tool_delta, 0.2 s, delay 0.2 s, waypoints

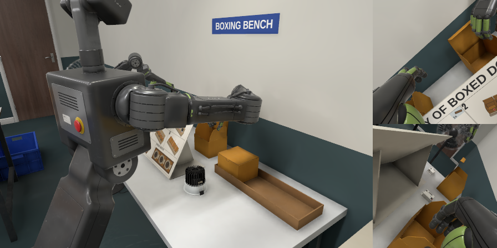R 124 446 1126, -10 99 10, -65 -14 75, 29, tips 15 25 124, 21 69 125, 4 70 125, -12 70 121, -28 72 109. L -149 330 1258, 0 100 0, -89 0 -45, 96, tips 15 36 106, 21 -130 106, 4 -130 108, -12 -131 105, -30 -124 85. Base. Camera 613, -1 36 93, 100 3 0

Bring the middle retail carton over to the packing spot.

R499493544500500500501t500499500m500500500r500501500l500500500 L500500500500500499500t500500499i500499499m500500500r500500500l500499498 B500500500
